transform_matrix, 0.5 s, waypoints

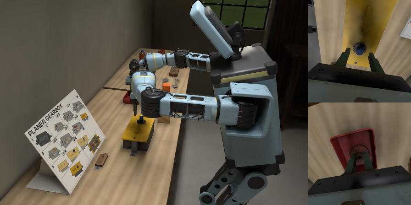R 605 -456 47, 1 0 -100, -100 1 -1, 21. L 471 -43 130, 0 0 -100, 100 -1 0, 55. Base. Camera 231 1200 815, 13 -89 -44, -99 -16 4
right matrix: -0.006 -1.000 0.007 0.605 -1.000 0.006 -0.001 -0.456 0.000 -0.007 -1.000 0.047; gripper: 0.021
left matrix: 0.009 1.000 0.004 0.471 1.000 -0.009 0.002 -0.043 0.002 0.004 -1.000 0.130; gripper: 0.055
base: 0.000 0.000 0.000

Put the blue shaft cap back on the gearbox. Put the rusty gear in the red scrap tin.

right matrix: -0.006 -1.000 0.010 0.605 -1.000 0.006 -0.001 -0.456 0.001 -0.010 -1.000 0.030; gripper: 0.000
left matrix: 0.008 1.000 0.008 0.458 1.000 -0.008 0.001 0.040 0.001 0.008 -1.000 0.171; gripper: 0.070
